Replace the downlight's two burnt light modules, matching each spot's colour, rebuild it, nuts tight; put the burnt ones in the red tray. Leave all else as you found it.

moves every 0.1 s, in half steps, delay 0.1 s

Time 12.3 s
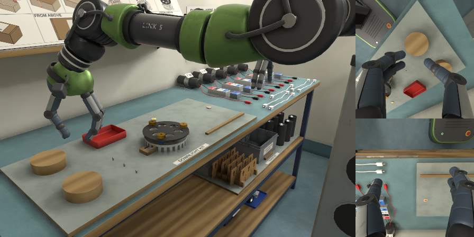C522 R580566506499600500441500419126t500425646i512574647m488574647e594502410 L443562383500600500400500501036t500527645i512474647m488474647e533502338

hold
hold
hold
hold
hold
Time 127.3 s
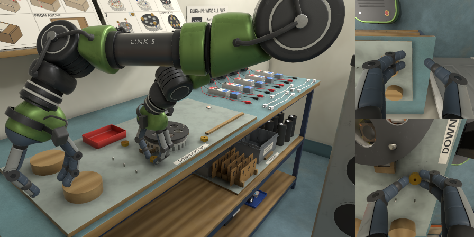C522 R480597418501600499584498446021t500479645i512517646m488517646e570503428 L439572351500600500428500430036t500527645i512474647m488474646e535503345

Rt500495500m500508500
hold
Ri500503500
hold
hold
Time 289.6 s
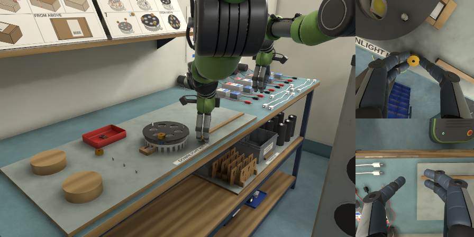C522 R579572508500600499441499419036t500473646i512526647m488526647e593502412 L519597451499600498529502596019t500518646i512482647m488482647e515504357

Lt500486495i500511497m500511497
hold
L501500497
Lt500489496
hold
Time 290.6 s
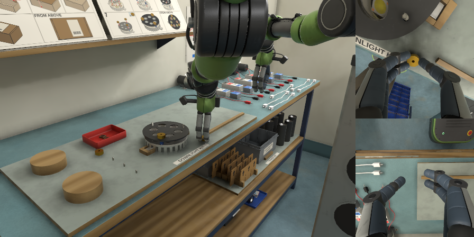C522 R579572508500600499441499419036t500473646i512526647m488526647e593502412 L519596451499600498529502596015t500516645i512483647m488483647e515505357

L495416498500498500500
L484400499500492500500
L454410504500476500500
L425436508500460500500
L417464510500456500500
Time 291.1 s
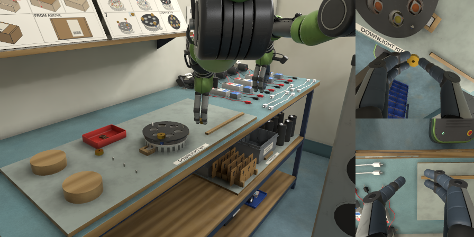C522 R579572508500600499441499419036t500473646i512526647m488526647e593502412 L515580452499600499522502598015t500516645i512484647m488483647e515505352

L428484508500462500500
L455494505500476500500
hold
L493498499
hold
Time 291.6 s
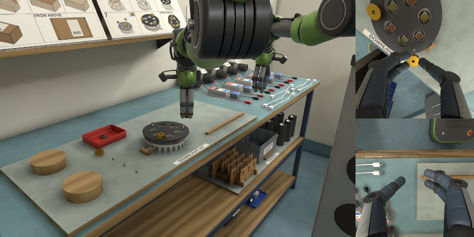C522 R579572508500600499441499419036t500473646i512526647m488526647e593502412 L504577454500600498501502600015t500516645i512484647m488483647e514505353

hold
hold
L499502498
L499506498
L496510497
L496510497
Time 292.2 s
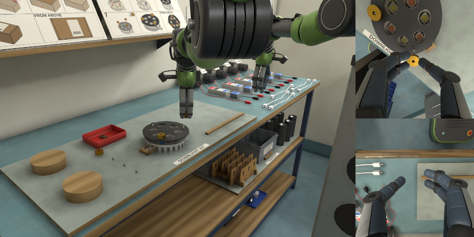C522 R579572508500600499441499419036t500473646i512526647m488526647e593502412 L503577453500600498501502600015t500516645i512484647m488483647e514505353

L495512498
L495512498
L495512498
L496512497i500511496m500511496
L496512497
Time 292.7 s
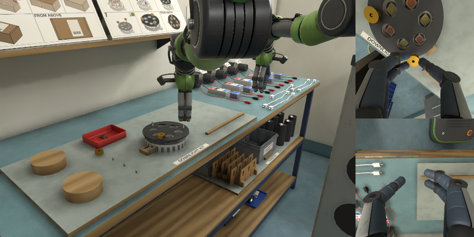C522 R579572508500600499441499419036t500473646i512526647m488526647e593502412 L502580453500600498501502600015t500516645i512484647m488483647e514505353

L496512497
L496512497
L497512499
L499512498
L499512498
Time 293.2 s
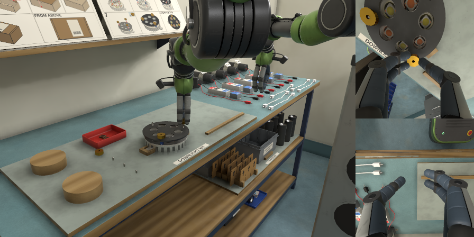C522 R579572508500600499441499419036t500473646i512526647m488526647e593502412 L501583453500600498501502600015t500516645i512484646m488483647e514505354

L501512497
L502512499
L502514499
L502514499
L501498497
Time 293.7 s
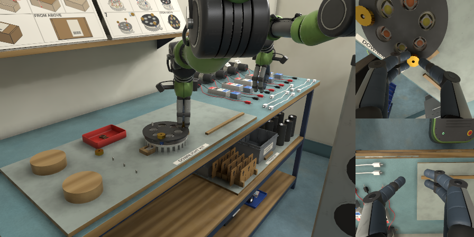C522 R579572508500600499441499419036t500473646i512526647m488526647e593502412 L501585453500600498501502600015t500516645i512484646m488483646e514505355

hold
hold
hold
hold
hold
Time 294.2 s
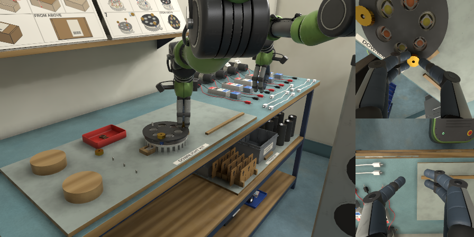C522 R579572508500600499441499419036t500473646i512526647m488526647e593502412 L501585453500600498501502600015t500516645i512484646m488484646e514505355

hold
L501500497500534500500
L501500497500568500500
L501500497500598500500
L503500496500622500500
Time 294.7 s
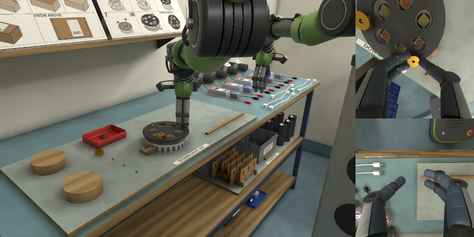C522 R579572508500600499441499419036t500473646i512526647m488526647e593502412 L501585453500600498515502599015t500516645i512484646m488484646e514505356

L503500496500640500500
L503500496500654500500
L503500496501658497500
L500500496499660498500
L500500496498660496500
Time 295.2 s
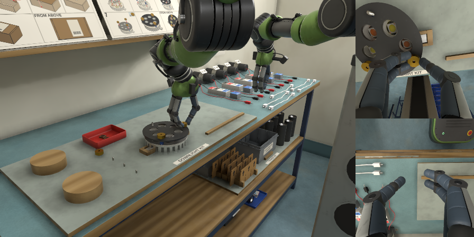C522 R579572508500600499441499419036t500473646i512526647m488526647e593502412 L502585453497600499589503546015t500517645i512485646m488484646e510503366

L500500496497660499500
L499498494497660499500t500488496i500509497m500508497
L497498495497660499500
L497498495496658500500
L498500496496658502500
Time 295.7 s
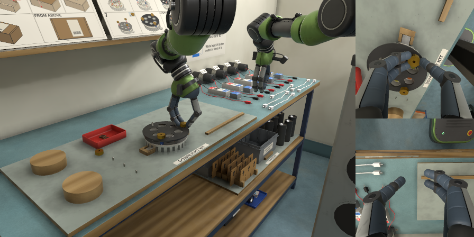C522 R579572508500600499441499419036t500473646i512526647m488526647e593502412 L502585453498600503580503440015t500517645i512485646m488485646e507498383

L496500497496658502500
L496500497496660502500
L496498497497660504500
L496500497499660503500
L496500500499660503500
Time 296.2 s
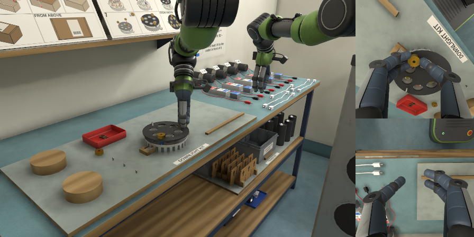C522 R579572508500600499441499419036t500473646i512526647m488526647e593502412 L501585452501600502483503402015t500517645i512485646m488485646e511496389

L496500500499660503500
L496498500500660504500
L498498501502660504500
L498500501502660504500
L499500503502660504500
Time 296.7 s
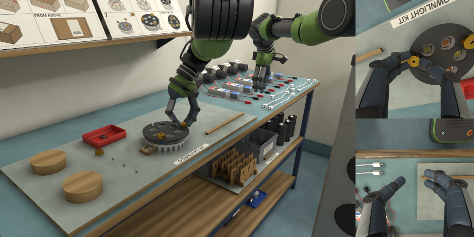C522 R579572508500600499441499419036t500473646i512526647m488526647e593502412 L501585453503600500404503472015t500517645i512485646m488484646e515501376

L501500502504658503500
L501498502504650503500
L501498502503642501500t500489496i500508497m500507498
L500498500504606503500t500495499i500504499m500503499
L500498500505564502500t500501500i500499500m500499500
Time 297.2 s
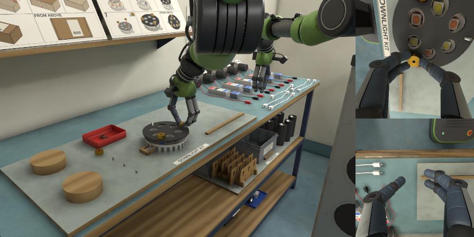C522 R579572508500600499441499419036t500473646i512526647m488526647e593502412 L501585453502600497429503571015t500517645i512485646m488484646e515504360

Lt500502500i500498500m500499500
Lt500503500i500497500m500498500
Lt500503500m500497500
Li500498500
L499498498500500500500
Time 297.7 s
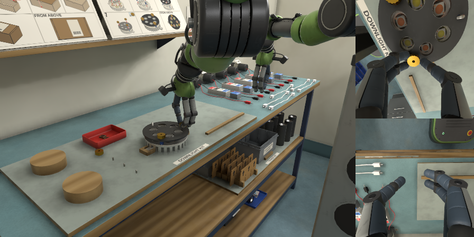C522 R579572508500600499441499419036t500473646i512526647m488526647e593502412 L501585453500600499452501588021t500520645i512481647m488481647e514505356

Lt500501500
L501500497500472500500t500501500i500499500
L501500497500432500500
L501500497500394500500i500499500
L499498498500370500500
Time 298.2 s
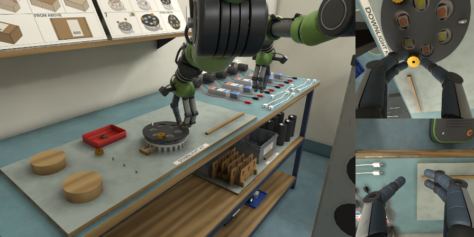C522 R579572508500600499441499419036t500473646i512526647m488526647e593502412 L501586453501600498441502581025t500522645i512480647m488480647e515504357

L499496498501358502500
L499496498501354502500
L499498498499352503500m500499500
L500498496498352501500
L500498496498352501500
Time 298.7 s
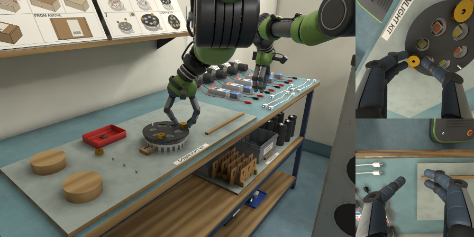C522 R579572508500600499441499419036t500473646i512526647m488526647e593502412 L501585453502600501400502498025t500522645i512479647m488480647e515502371

L502498495498352501500
L502498495497352499500
L503498494499352498500
L504496495499352498500
L503496496499352498500
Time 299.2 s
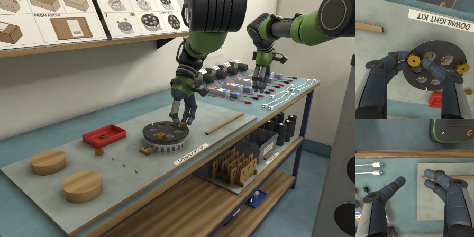C522 R579572508500600499441499419036t500473646i512526647m488526647e593502412 L501586452500600503451502413026t500522645i512479647m488479647e513497386

L503498496499352498500
L503498496499352498500
L504498498501352497500
L502498499501352497500
L502498499501352497500
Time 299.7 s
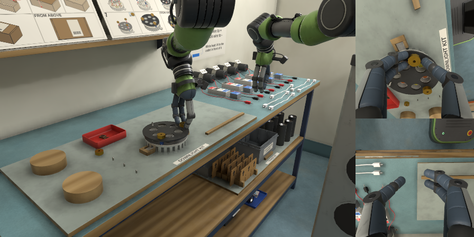C522 R579572508500600499441499419036t500473646i512526647m488526647e593502412 L502585452498600502550503413026t500522645i512479647m488479647e508496388

L501498497501352497500
L502498499501350497500
L502498499502350499500
L500498500502352499500
L500498500504352500500
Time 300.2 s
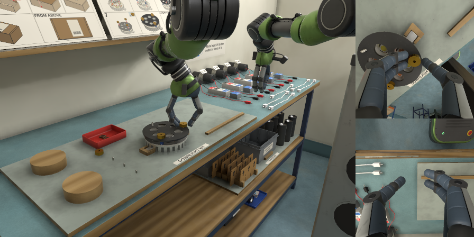C522 R579572508500600499441499419036t500473646i512526647m488526647e593502412 L502585453497600499600503499026t500522645i512479647m488479647e508501375

L500500500504352500500
L500500500503352501500
L498500501503358501500t500495500i500505500m500505500
L498500501504368503500
L498498501505380504500t500495500i500505500m500505500
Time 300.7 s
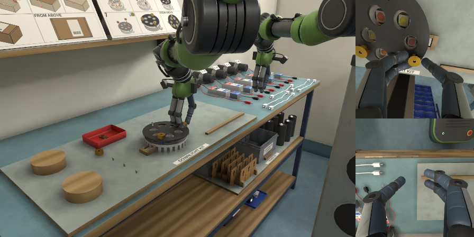C522 R579572508500600499441499419036t500473646i512526647m488526647e593502412 L502586453499600496552504586025t500521645i512480647m488479647e512504360

L498498501506412503500t500501500i500505500m500505500
L498498501505448502500t500495498i500502499m500502499
L500498500t500491497i500505498m500506498
Lt500487495i500508496m500509496
Lt500491497i500506498m500508497
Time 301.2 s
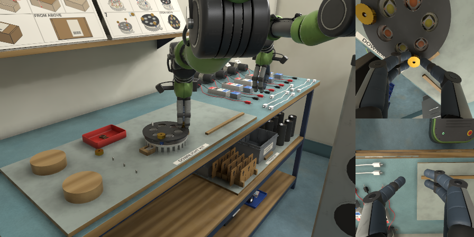C522 R579572508500600499441499419036t500473646i512526647m488526647e593502412 L501586453500600498496502600016t500517645i512485646m488483647e514505355

Lt500493497m500507497
hold
hold
L502498499500534500500
L504498498500568500500
L504496498500600500500
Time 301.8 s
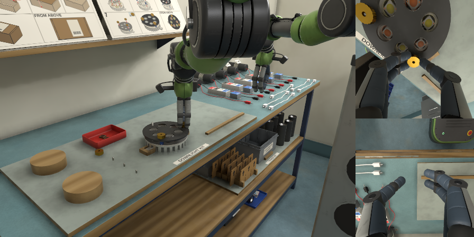C522 R579572508500600499441499419036t500473646i512526647m488526647e593502412 L501586453500600498499502600016t500517645i512485646m488483646e514505355

L504496498500620500500
L504498498500636500500
L504498498502648499500t500491497
L504498498501654497500
L503496496501658497500t500490497i500507498m500507498
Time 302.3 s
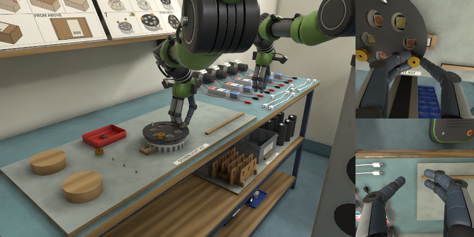C522 R579572508500600499441499419036t500473646i512526647m488526647e593502412 L502586453497600498573504569016t500517645i512485646m488484646e511504362

L503496496499658498500t500489496i500508497m500508497
L500496496499658498500t500489496m500509497
L500496496497658499500
L497496495497658499500
L497496495498658501500
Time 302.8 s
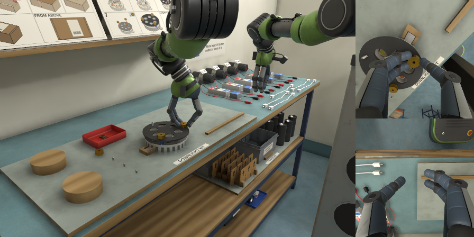C522 R579572508500600499441499419036t500473646i512526647m488526647e593502412 L502586453498600502594503466015t500517645i512486646m488484646e507500379

L497496495498658501500
L496496497497660504500
L496498497497660504500
L495496498497658504500
L496498497498658501500
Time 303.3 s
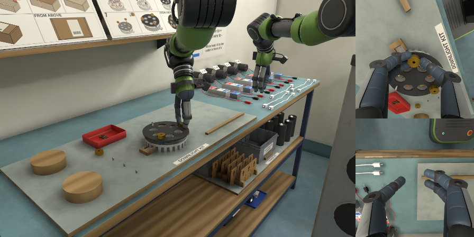C522 R579572508500600499441499419036t500473646i512526647m488526647e593502412 L502586452500600503511503401015t500517645i512486646m488484646e510496389

L496496500498658501500
L496498500499658503500
L496496502499658503500
L498498501501658502500
L499496503501658502500
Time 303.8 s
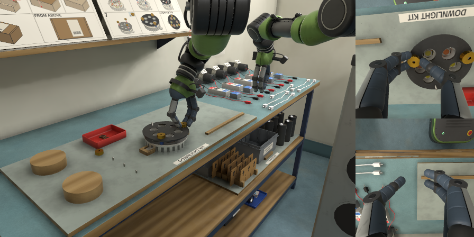C522 R579572508500600499441499419036t500473646i512526647m488526647e593502412 L501586452502600501416502446015t500517645i512485646m488484646e515499381

L499498503501658502500
L501496502501658502500
L501496502503652501500
L501496502503644501500t500490496m500508497
L501496502504610500500t500495499i500503499m500503499
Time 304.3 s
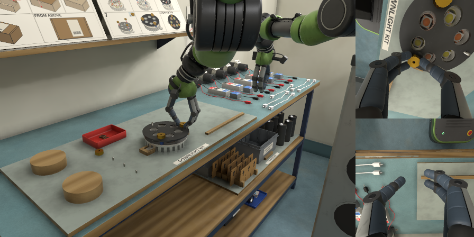C522 R579572508500600499441499419036t500473646i512526647m488526647e593502412 L501586453502600497414503551015t500517645i512485646m488484646e515504363

L501494502t500501500i500499500m500499500
L502494499503498501500t500502500i500498500m500498500
L502496499501440502500t500503500i500498500m500498500
L501498497500394500500t500503500i500499500m500498500
L498500496501366502500
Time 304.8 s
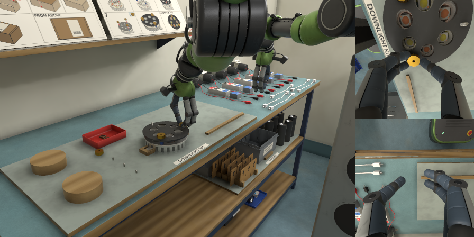C522 R579572508500600499441499419036t500473646i512526647m488526647e593502412 L501585453501600498437502578020t500519645i512483647m488482646e515504358

L498498496501350502500
L498498496501344502500
L500498496499342503500i500498500
L499498494498340501500
L499498494498340501500i500498500
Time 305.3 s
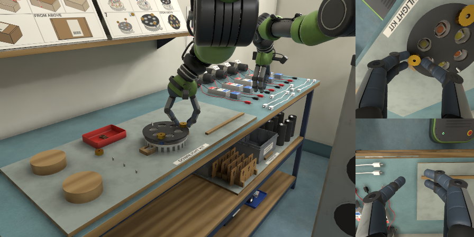C522 R579572508500600499441499419036t500473646i512526647m488526647e593502412 L501585453502600502402503478023t500521645i512481647m488480647e515501376

L501498493497340499500m500499500
L503498492497342499500i500499500
L503496492496342497500
L503496494496342497500
L502498495496342497500
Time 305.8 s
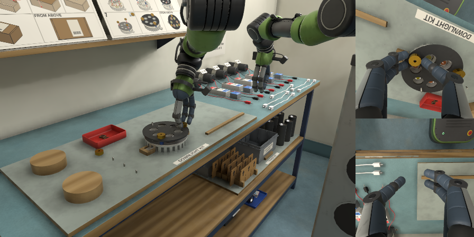C522 R579572508500600499441499419036t500473646i512526647m488526647e593502412 L501585453499600503477503403025t500521645i512480647m488479647e511496389

L503498496498342496500
L503498496499342498500
L503498496501342497500t500501500
L503498496501342497500
L503498496503340496500
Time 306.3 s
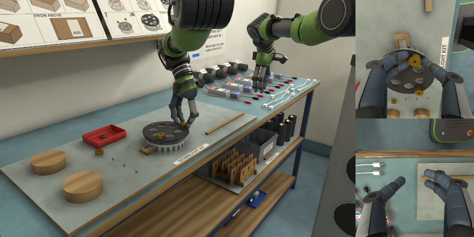C522 R579572508500600499441499419036t500473646i512526647m488526647e593502412 L502585453497600502569503428025t500521645i512480647m488479647e507497386

L502498499503340496500
L502498499503340496500
L500500500502342499500
L499500498502342499500
L499500498503344501500
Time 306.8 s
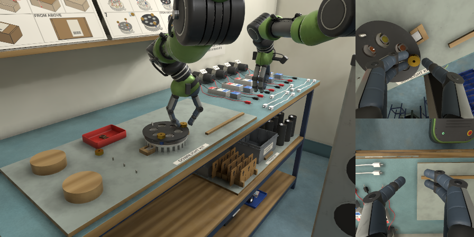C522 R579572508500600499441499419036t500473646i512526647m488526647e593502412 L502585453498600498591503540026t500522645i512480647m488479647e510503366

L499500498504350500500t500496500i500505500m500505500
L500500500505364502500
L498498501505378502500t500496500i500505500m500505500
L499498503505400502500t500501500i500505500m500505500
L501498502505434502500t500497499i500502499m500502499
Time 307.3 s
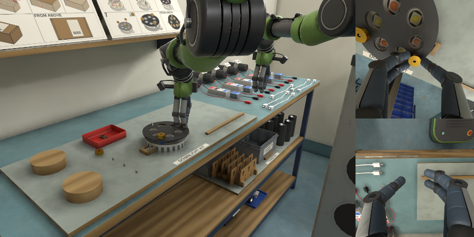C522 R579572508500600499441499419036t500473646i512526647m488526647e593502412 L501586453500600496525504597019t500520645i512484647m488483647e513505357

L501498502t500492497i500505498m500506498
Lt500487495i500508496m500509496
Lt500489496i500509496m500510496
Lt500491497i500509497
L503498501500502500500t500493498i500507498m500509497
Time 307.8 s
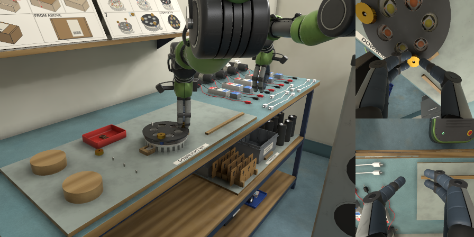C522 R579572508500600499441499419036t500473646i512526647m488526647e593502412 L501586453500600499496501600015t500517644i512486646m488483647e514505355

L504498498500528500500t500491497i500508497m500510496
L504498498498562501500t500490497i500509497m500511496
L504498498498592501500
L505498497500616500500t500491497i500508497m500509497
L505498497501632497500t500493498i500505498m500507498
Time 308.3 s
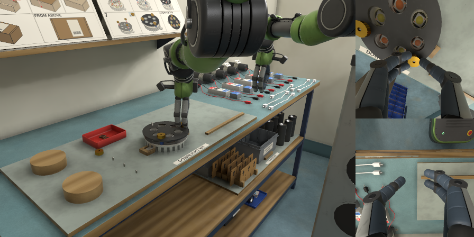C522 R579572508500600499441499419036t500473646i512526647m488526647e593502412 L501586453498600497529503596015t500517645i512486646m488484646e514505356

L505498497501646497500
L505498497501654497500t500492497i500507498m500508498
L503498496501658497500t500490496i500508497m500509497
L503498496499658498500t500489496i500509497m500510497
L502498495499658498500m500510496
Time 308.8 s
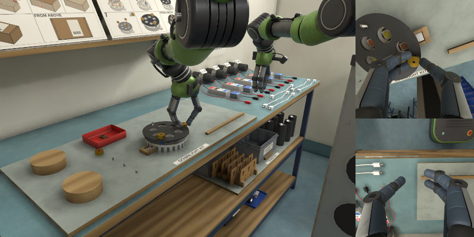C522 R579572508500600499441499419036t500473646i512526647m488526647e593502412 L502586453497600500597503525015t500517644i512486646m488484647e509503368

L502498495497658499500
L500498496497658499500
L500498496497658499500
L498498496497658499500
L498496496498658501500
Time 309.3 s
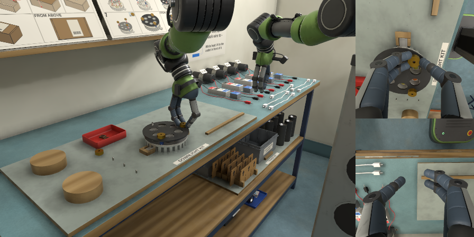C522 R579572508500600499441499419036t500473646i512526647m488526647e593502412 L502586453498600502565503424015t500517645i512486646m488484646e507497385

L498498496498658501500
L496498497498658501500
L496498497498658501500
L497498499499658503500
L497498499499658503500
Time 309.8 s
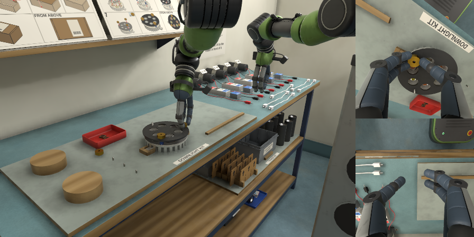C522 R579572508500600499441499419036t500473646i512526647m488526647e593502412 L502586452501600502461502408015t500517645i512486646m488485646e512496388

L496498502499658503500
L496498502501658502500
L498498501501658502500
L499498503501658502500
L501498502501658502500
